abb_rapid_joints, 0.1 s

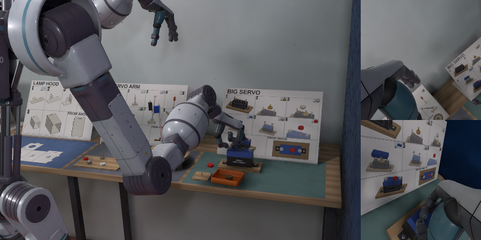R joints 24 14 -4 100 -14 -91 54, 667 -361 81, 0 3 -100, 59 -80 -2, 3, tips 24 41 133, 28 73 135, 9 56 79. L joints 86 15 -58 109 43 -114 69, 636 -94 513, 0 0 -100, -100 0 0, 119, tips 21 14 152, 30 -130 154, 6 -130 154. Torso joints 553. Base. Camera -727 -1016 704, 80 51 -31, 52 -85 -5
T_ROB_R: MoveAbsJ [24.2,14.0,-3.8,99.7,-14.2,-91.5,53.9], vmax, fine, tool0;
T_ROB_R: g_MoveTo 2.5;
T_ROB_R: Set_thumb [24.4,41.1,133.4];
T_ROB_R: Set_index [27.7,72.5,135.1];
T_ROB_R: Set_middle [8.9,55.5,78.9];
T_ROB_L: MoveAbsJ [85.5,15.0,-57.9,109.5,43.4,-113.6,69.2], vmax, fine, tool0;
T_ROB_L: g_MoveTo 119.0;
T_ROB_L: Set_thumb [21.4,13.5,151.9];
T_ROB_L: Set_index [29.9,-129.6,153.6];
T_ROB_L: Set_middle [5.8,-130.2,154.5];
Set_torso [552.6];
Set_base [0.0,0.0,0.0];

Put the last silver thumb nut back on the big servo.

T_ROB_R: MoveAbsJ [29.7,7.7,-3.6,92.3,-29.1,-104.7,73.6], vmax, fine, tool0;
T_ROB_R: g_MoveTo 0.0;
T_ROB_R: Set_thumb [25.8,48.6,130.3];
T_ROB_R: Set_index [28.3,66.1,131.7];
T_ROB_R: Set_middle [9.0,55.1,79.2];
T_ROB_L: MoveAbsJ [85.4,15.0,-58.0,109.4,43.3,-113.4,69.2], vmax, fine, tool0;
Set_base [0.0,-0.1,0.0];
